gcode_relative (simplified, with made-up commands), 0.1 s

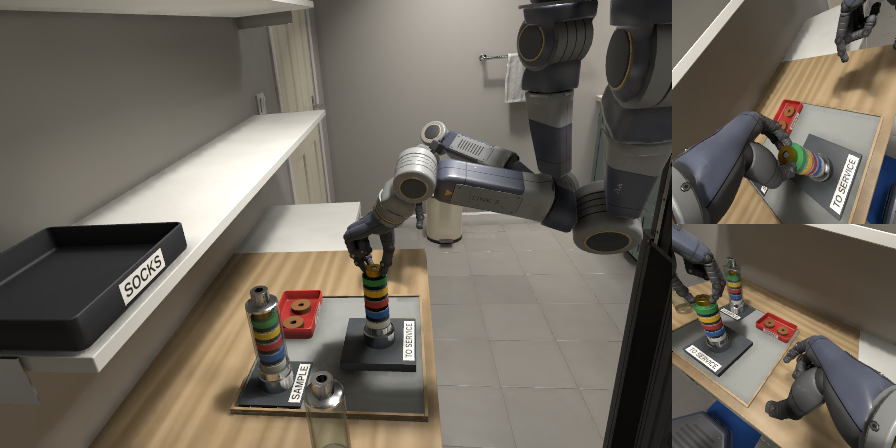R 378 -265 180, -8 42 -91, 98 20 0, 45, tips 15 6 125, 15 87 125, 6 44 74, -10 40 66, -21 39 59. L 427 -26 203, 0 0 -100, -81 58 0, 24, tips 15 -28 124, 24 -65 125, 7 -67 125, -10 -43 56, -22 -42 51. Base. Camera 346 735 632, 18 -90 -40, -98 -15 -10

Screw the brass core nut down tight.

T1 G91 G1 X0.0 Y0.0 Z0.0 A0.0 B0.0 C0.0 S44.1
T2 G91 G1 X0.0 Y0.0 Z0.0 A0.1 B-0.1 C-11.9 S8.5
T2 M100 (thumb) -0.1 -0.9 -0.5
